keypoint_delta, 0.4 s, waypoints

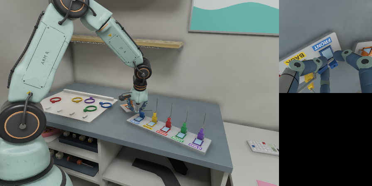R 1 394 794, -7 94 33, 0 -33 94, 18, tips 0 -5 145, 22 12 146, -19 10 148. Base. Camera 487, 1 35 94, 100 -4 0

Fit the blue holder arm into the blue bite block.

R470491529552499481547515454t500504498i500500500m507493497
